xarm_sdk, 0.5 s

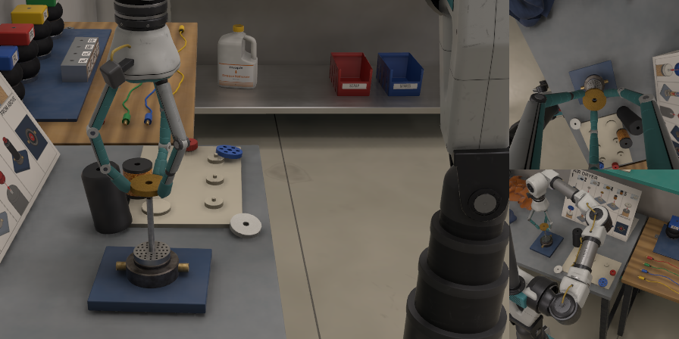R 458 235 158, 0 0 -100, 76 -65 0, 42, tips 0 -27 199, 24 14 199, -23 13 199. Base. Camera 250 1069 606, 8 -89 -45, -99 -10 2
arm.set_servo_cartesian([458.3, 235.4, 157.9, 179.9, 0.3, 49.6])
arm.set_gripper_position(203)
arm.move_thumb(0.0, -26.9, 198.6)
arm.move_index(24.4, 13.8, 198.7)
arm.move_middle(-23.4, 13.3, 199.1)
base.move(0.0, 0.0, 0.0)

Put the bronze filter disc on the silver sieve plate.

arm.set_servo_cartesian([458.7, 235.8, 86.8, 180.0, 0.1, 49.6])
arm.set_gripper_position(130)
arm.move_thumb(0.0, -18.4, 196.9)
arm.move_index(11.8, 7.2, 195.1)
arm.move_middle(-11.4, 5.3, 195.1)
